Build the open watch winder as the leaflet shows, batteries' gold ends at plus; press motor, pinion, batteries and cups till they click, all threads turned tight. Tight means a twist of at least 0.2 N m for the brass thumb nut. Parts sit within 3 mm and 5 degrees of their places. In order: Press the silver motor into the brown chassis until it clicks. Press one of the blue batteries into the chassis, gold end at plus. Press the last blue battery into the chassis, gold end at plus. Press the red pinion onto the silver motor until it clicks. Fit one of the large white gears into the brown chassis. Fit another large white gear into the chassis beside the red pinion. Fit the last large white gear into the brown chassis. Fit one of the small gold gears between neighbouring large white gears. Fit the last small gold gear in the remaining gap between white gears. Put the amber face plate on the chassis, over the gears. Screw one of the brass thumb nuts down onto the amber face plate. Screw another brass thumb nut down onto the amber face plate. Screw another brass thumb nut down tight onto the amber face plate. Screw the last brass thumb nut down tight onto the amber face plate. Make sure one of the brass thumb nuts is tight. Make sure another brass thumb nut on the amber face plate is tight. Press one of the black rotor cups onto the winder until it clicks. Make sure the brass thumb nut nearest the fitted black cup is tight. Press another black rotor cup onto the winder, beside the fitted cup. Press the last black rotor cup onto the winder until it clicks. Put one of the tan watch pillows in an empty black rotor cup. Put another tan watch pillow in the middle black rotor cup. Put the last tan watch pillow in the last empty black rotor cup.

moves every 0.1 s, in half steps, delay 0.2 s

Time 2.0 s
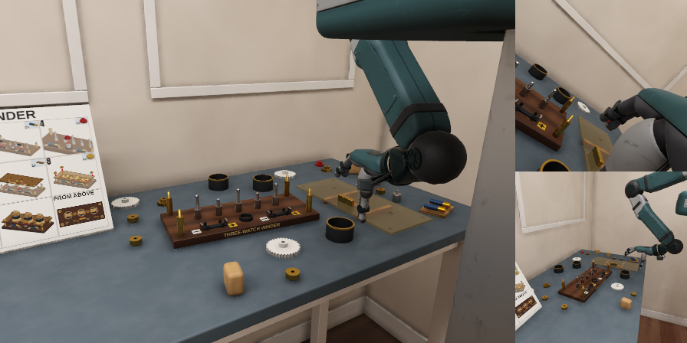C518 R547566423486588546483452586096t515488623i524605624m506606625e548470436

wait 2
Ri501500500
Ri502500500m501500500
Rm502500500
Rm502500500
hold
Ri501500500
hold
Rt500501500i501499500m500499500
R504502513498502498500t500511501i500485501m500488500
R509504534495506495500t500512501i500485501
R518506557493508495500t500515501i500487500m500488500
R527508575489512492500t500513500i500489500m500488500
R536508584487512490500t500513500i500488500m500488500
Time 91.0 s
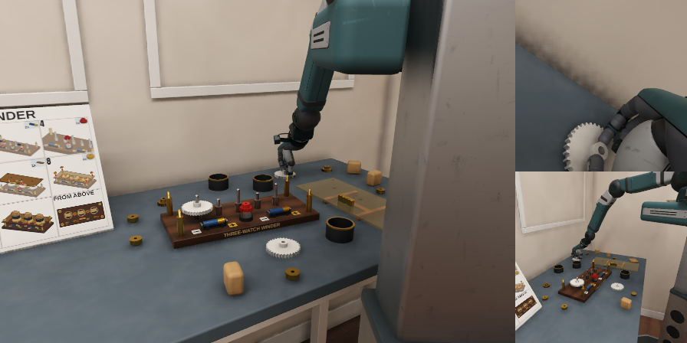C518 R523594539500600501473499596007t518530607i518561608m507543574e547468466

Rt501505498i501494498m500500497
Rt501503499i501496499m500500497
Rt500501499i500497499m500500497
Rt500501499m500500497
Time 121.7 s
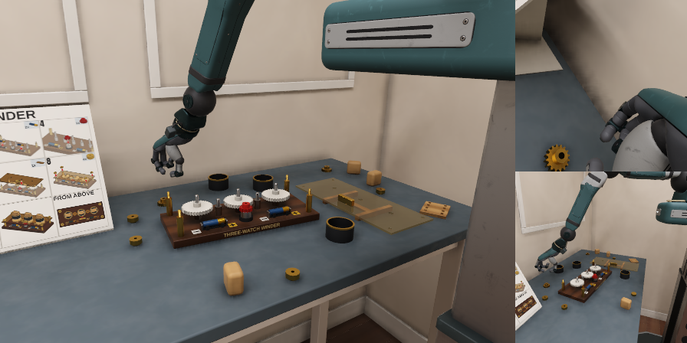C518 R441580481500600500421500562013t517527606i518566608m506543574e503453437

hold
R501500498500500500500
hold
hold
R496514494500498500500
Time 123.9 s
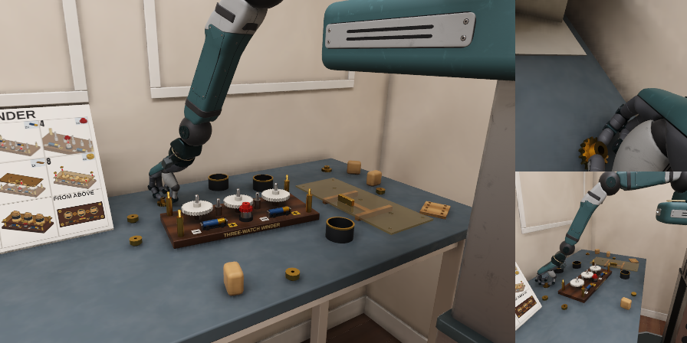C518 R438594478500600500420500560006t517530607i518560608m506543574e502468435

Rm500500497
Rt500505499i501495498m500500497
Ri501494498m500500497
Rm500500497
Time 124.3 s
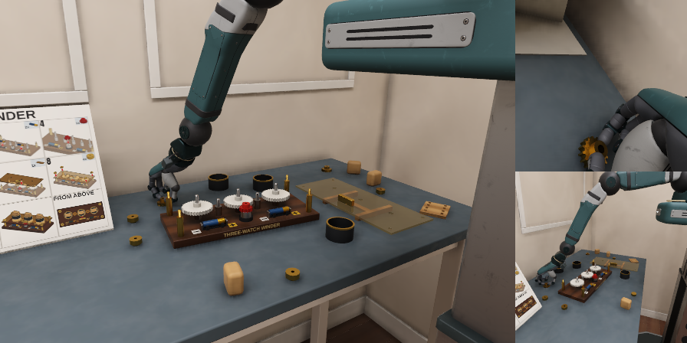C518 R438595478500600500420500560004t518532606i519560608m506544571e502468435

Rm500500497
R500490500
R503470499m500500497
R512450492
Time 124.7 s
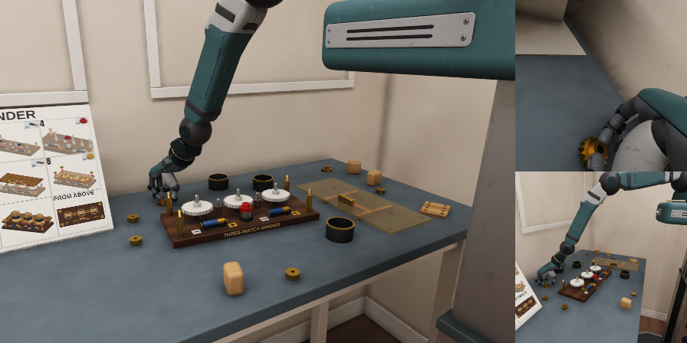C518 R439594478500600500420500560004t518532606i519560608m506544567e502467435

R530438481t500504498m500500497
R548444466
R563460456
R573474449m500501499
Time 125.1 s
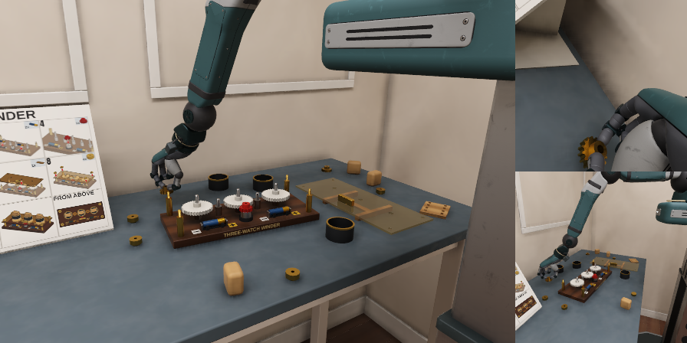C518 R444582474499600500420499560004t518533606i519560608m506544564e502451436

R576480446
R579484445
R579484445
R574484447498502499500
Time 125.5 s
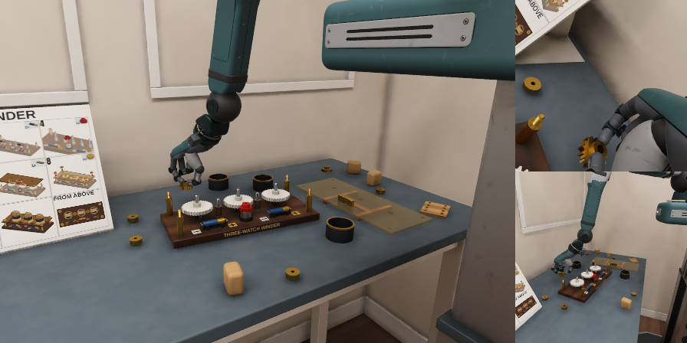C518 R461577463500600501420499560004t518533606i519560608m506545563e504440435

R568486451
R554496463
R535512476
R519516487
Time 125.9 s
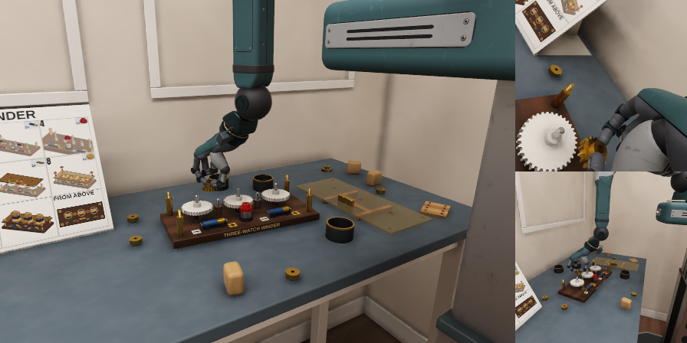C518 R475575453499600500421499561004t518533606i519560608m506545563e505434434

R507510494
hold
hold
hold
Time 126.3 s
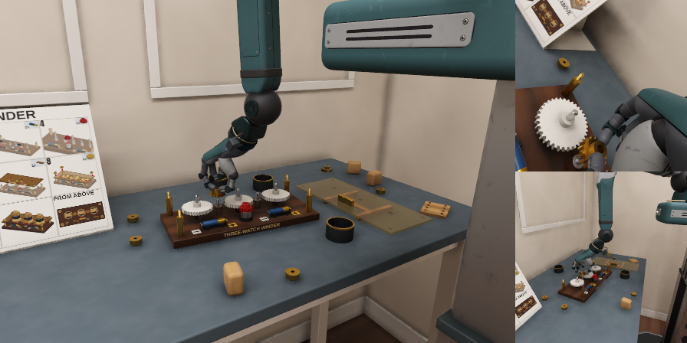C518 R477577451500600500421500561004t518533606i519560608m506545563e505436435

R500502500504498502500
R502506501509494504500
R503508499508494506500
R503510499505498504500
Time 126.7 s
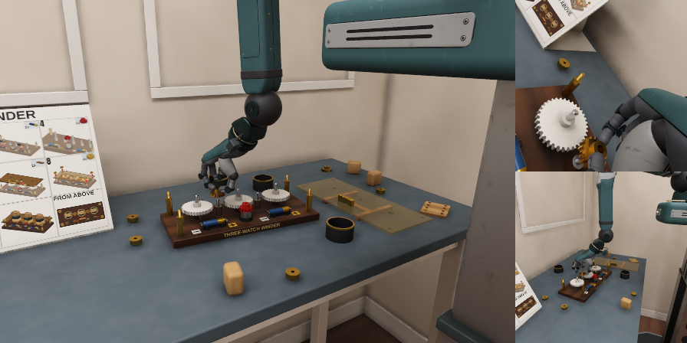C518 R477578451498600503419497559004t518533606i519560608m506545563e504438435

R500510500
R500512500
R500512500
R500510500
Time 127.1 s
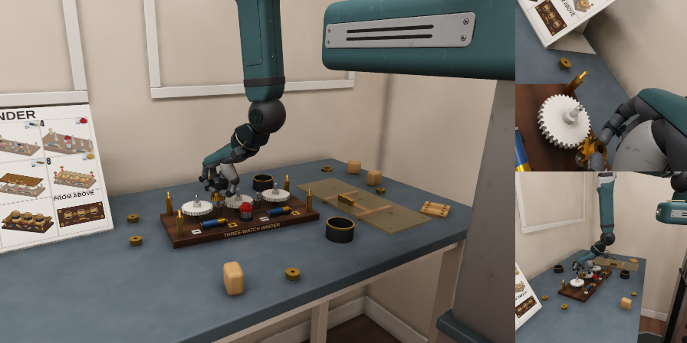C518 R477580451497600505419494558004t518533606i519560608m506545563e504441435

R500510500i501493496
R500496500
hold
hold
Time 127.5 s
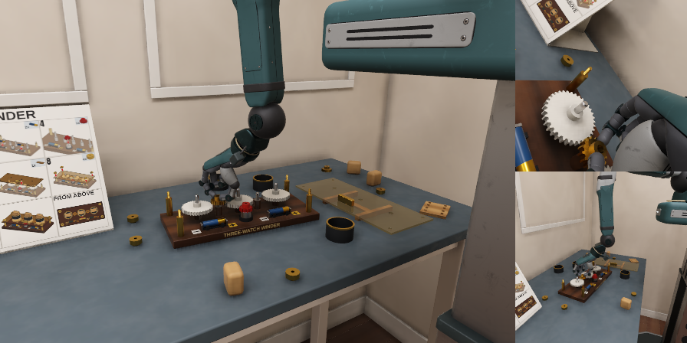C518 R477581451497600505419494558004t518533606i519560608m506545563e504442435

hold
hold
hold
hold
R500502500
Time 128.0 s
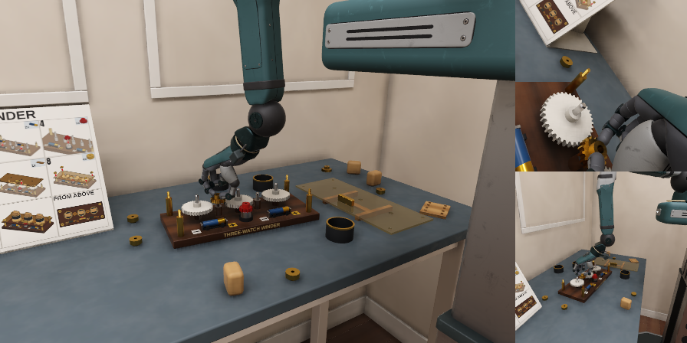C518 R477581451497600505419494558004t518533606i519560608m506545563e504441435

R500504500
R500504500
hold
R501502498
hold
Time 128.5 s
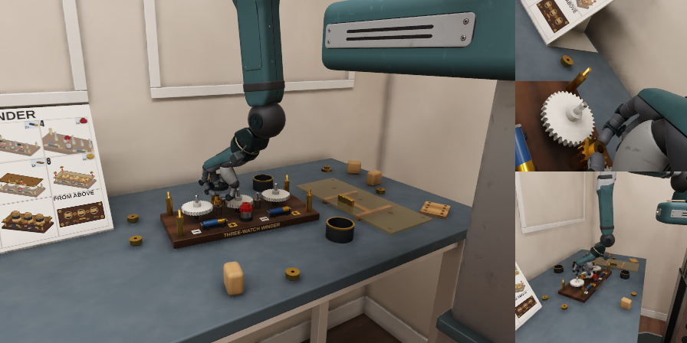C518 R477581451497600505419494558004t518533606i519560608m506545563e504442436

hold
hold
R500502500
R500508500
R502510501
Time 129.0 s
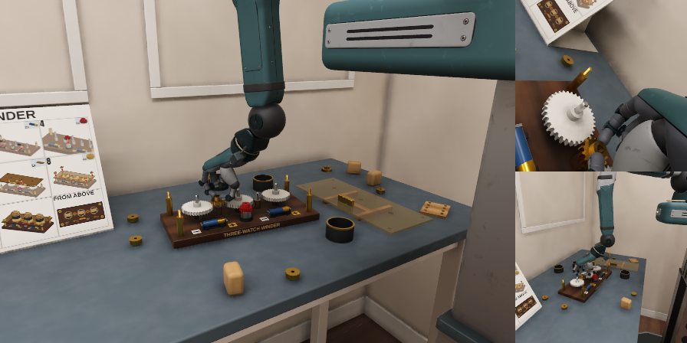C518 R477582451497600505419494558004t518533606i519560608m506545563e503443435

R500510500
R500508500
hold
hold
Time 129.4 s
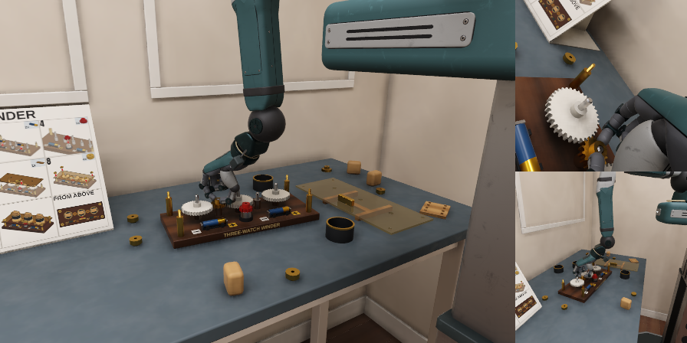C518 R477584451497600505419494558004t518533606i519560608m506545563e503445436

Rt500502499i500496498
Rt499500500i500499500
Rt500498500i500502500
Rt500495500i500504500
Rt500493501i500507499m500499503
Rt500495500i499506499m500500506
Rt500499500i499503500m500498507
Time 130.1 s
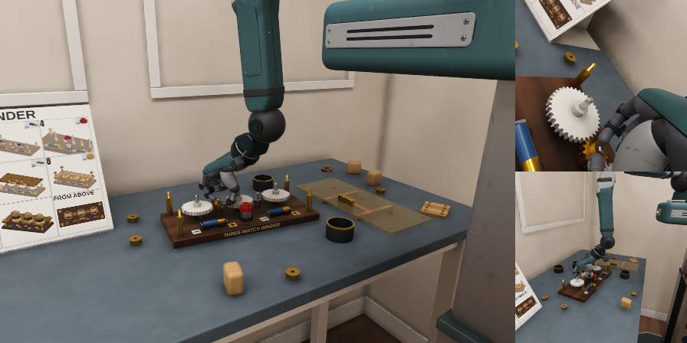C518 R477584451497600505419494558009t518529606i519563608m506545563e503445436

Rm500500506
Rm500500505
Rm500501504
hold
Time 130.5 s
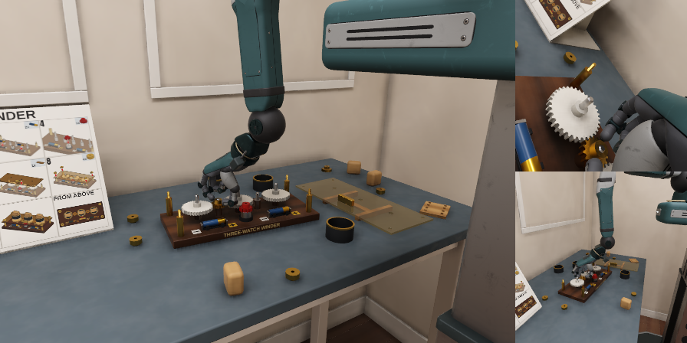C518 R477584451497600505419494558013t518527606i518567608m506543571e503445436

hold
R499476502
R501452507
R506448536500508500500
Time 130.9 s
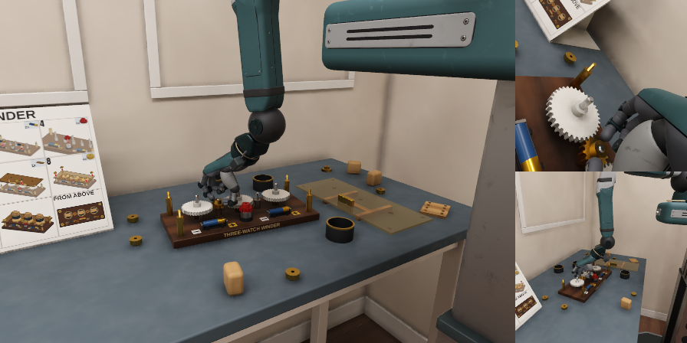C518 R477584451497600505419494558013t518527606i518567608m506544574e503443436

R513460565500514500500
R520480588498520499500
R527500602498522499500
R534508607498522499500
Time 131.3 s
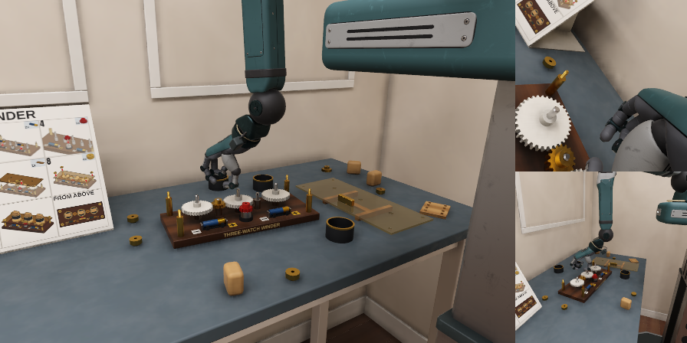C518 R479574460497600505423494564013t518527606i518567608m506544574e510435440

R540508603500522500500
R547508602500522500500
R552510600498522499500
R556508597498522499500
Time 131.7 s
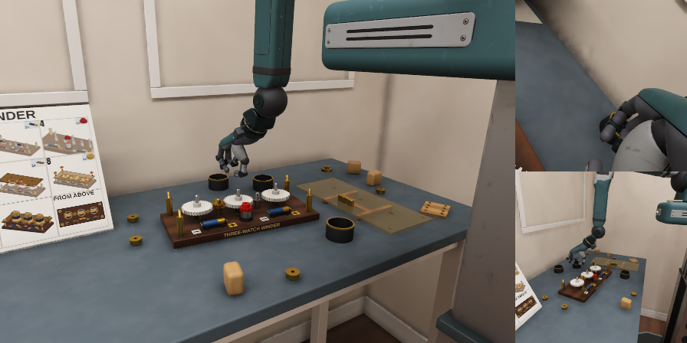C518 R486576482498600504435495576013t518527606i518567608m506544574e519438450

R560508597500522500500
R564508592500520500500
R569506587500520500500
R572504584500520500500
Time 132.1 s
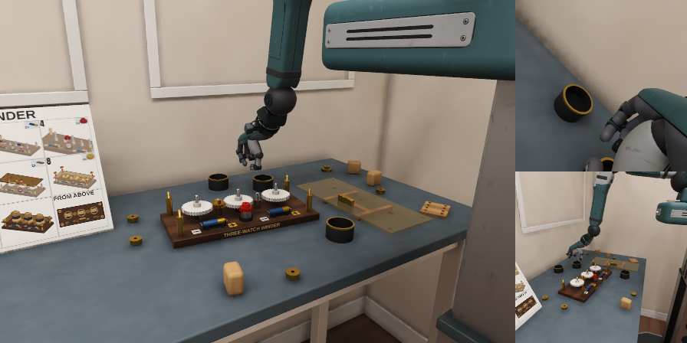C518 R498578503499600503449497586013t518527606i518567608m506544574e530442458

R576504581500520500500
R579502579500520500500
R582502576498520499500
R586502573498520499500
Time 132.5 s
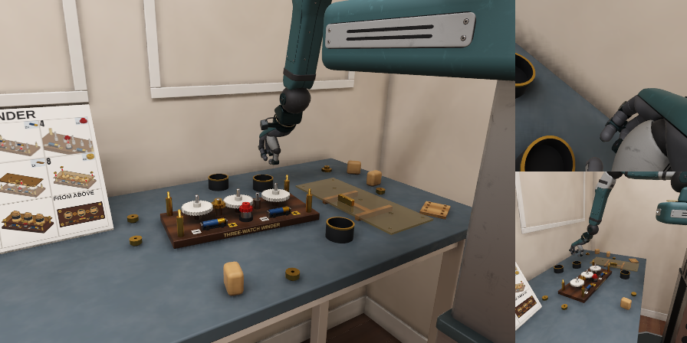C518 R513579521500600503462498593013t518527606i518567608m506544574e541445464

R587502569500520500500
R590504564500518500500
R593502561500518500500
R595502557500518500500
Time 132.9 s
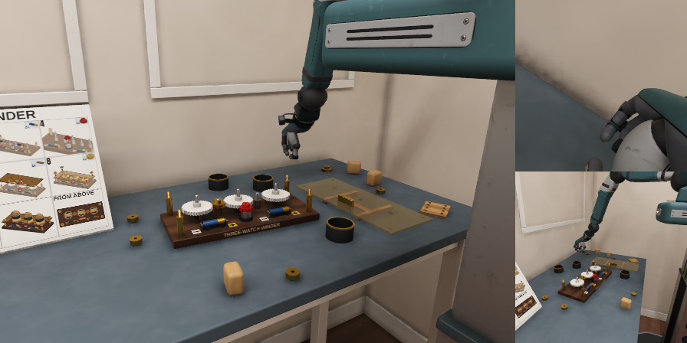C518 R531579536500600501477499597013t518527606i518567608m506544574e552450468

R597502554500518500500
R595502548500518500500
R587504541500516500500
R566514529500512500500
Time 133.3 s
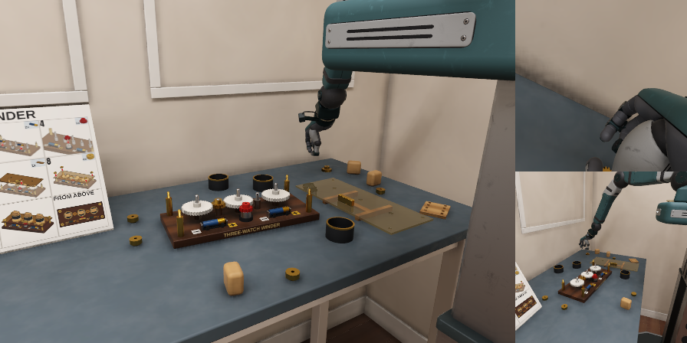C518 R550580548500600501490499600013t518527606i518567608m506544574e563455470

R541522516
R519516506500502500500
hold
hold
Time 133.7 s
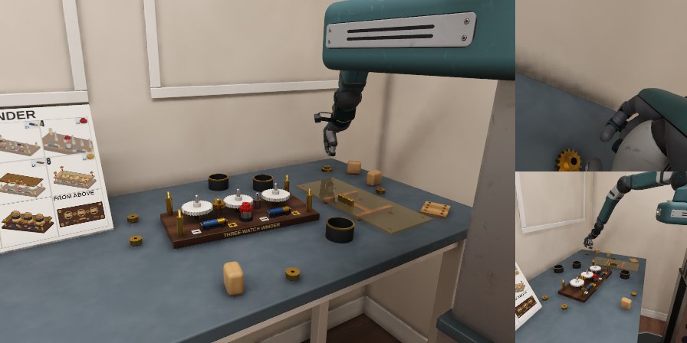C518 R562583553500600500497500600013t518527606i518567608m506544574e568461470

hold
R495516498
R486532496500498500500
R486540496
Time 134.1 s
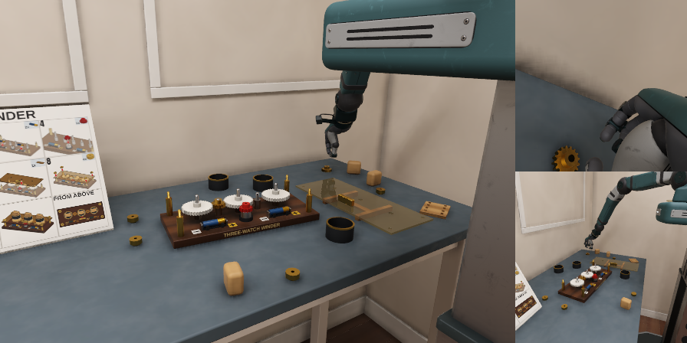C518 R562583553500600500498500600013t518527606i518567608m506544574e568463470

R492540499500498500500
R496536498
R498526499
R500514500
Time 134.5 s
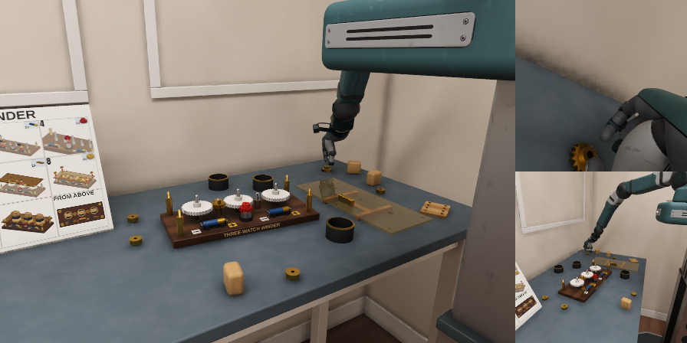C518 R560592553500600500496500600013t518527606i518567608m506544574e567471469

hold
hold
hold
Rt500505500i500495500
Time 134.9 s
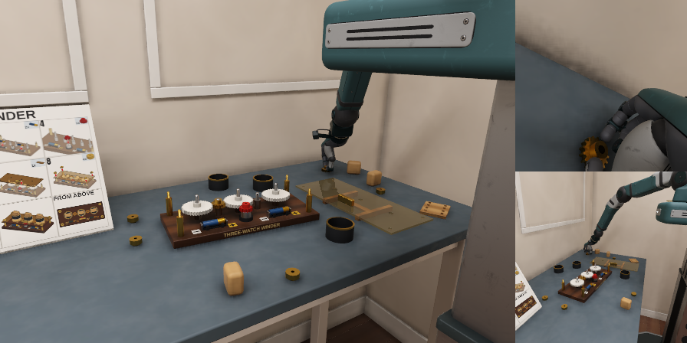C518 R560595552500600500496500600013t518527606i518567608m506544574e567473469

hold
Ri501495500
Rt500498500i501495500
Ri501495500
Rt500498499i500499499
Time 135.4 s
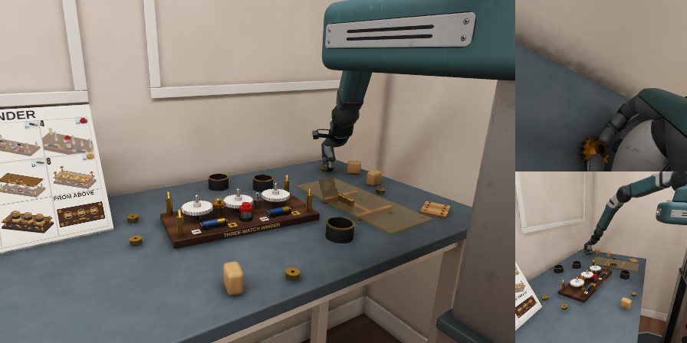C518 R560595553500600500496500600007t518531607i518562608m506544574e567473469

Rt500502499i500499498m500500499
Rt500505498i500497497m500500497
Rt500505498
Rt500505498i501495498m500500497
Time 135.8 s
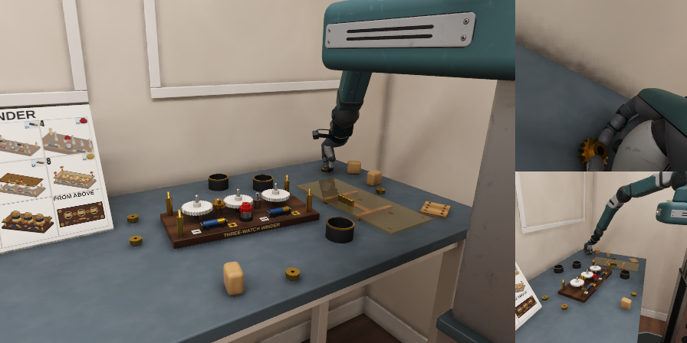C518 R560595552500600500496500600006t518530606i518559607m506544573e567473469

Rt500504499i501494498m500500497
Rm500500497
Rm500500497
R501490498m500500497
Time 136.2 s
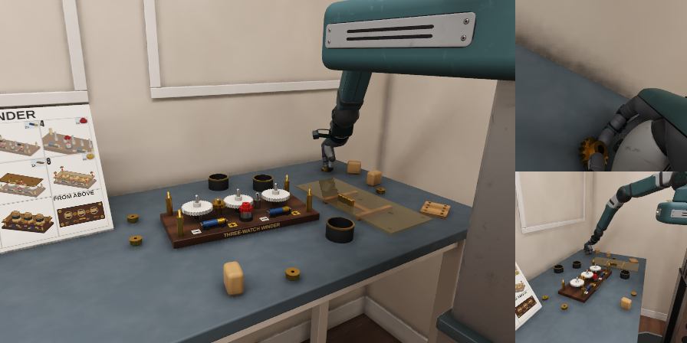C518 R560595552500600500496500600005t518532606i518560607m507544569e567473469

R503468497
R518450495500502500500m500500497
R538440488500506500500
R557438479500510500500
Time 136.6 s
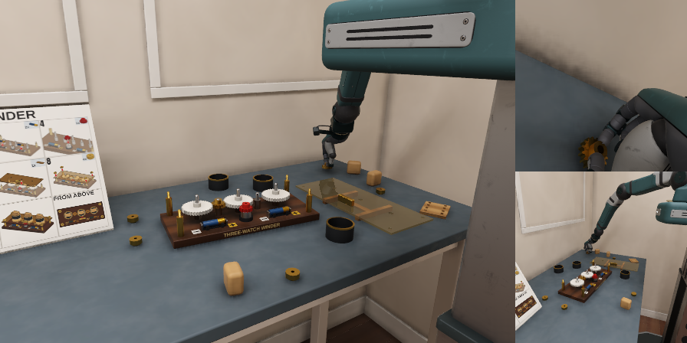C518 R562589552500600500497500600004t518532606i518560608m507544566e568466470

R565438472500512500500m500501498
R564442458500512500500
R557446444498510499500
R547454429498510499500
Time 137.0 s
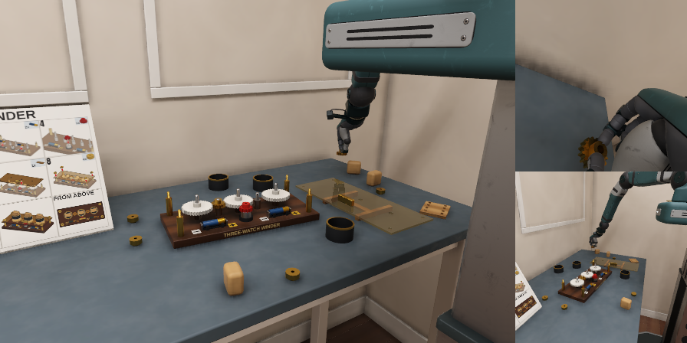C518 R574576546500600501505499600005t518532606i518560608m507545563e574449469

R536462418498508499500
R530468413498506499500
R526468411498506499500
R523468409497508501500
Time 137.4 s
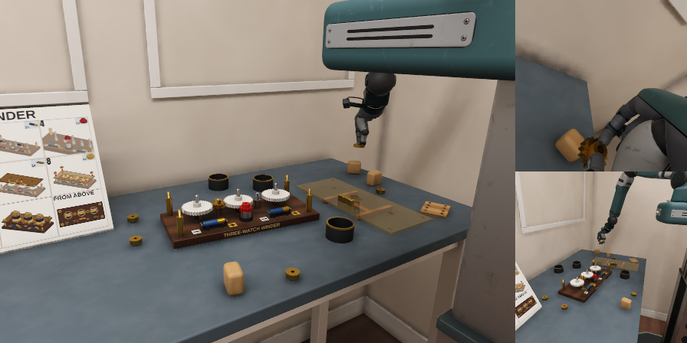C518 R583567529500600501511499599005t518532606i518560608m507545563e579433466

R520470410499508502500
R518472419500506500500
R514474428498504499500
R510482448498504499500
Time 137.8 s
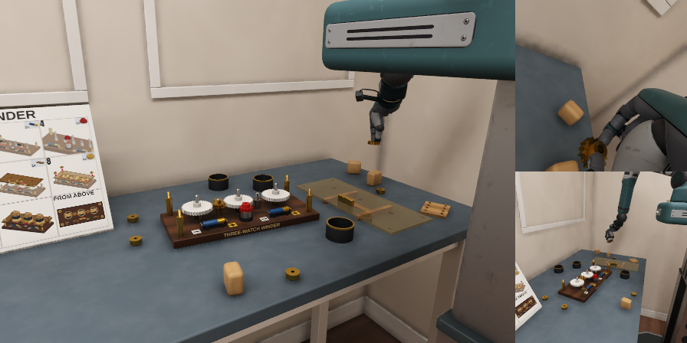C518 R587560510500600501516499599005t518532606i518560608m507545563e583422461

R504492476
hold
hold
hold
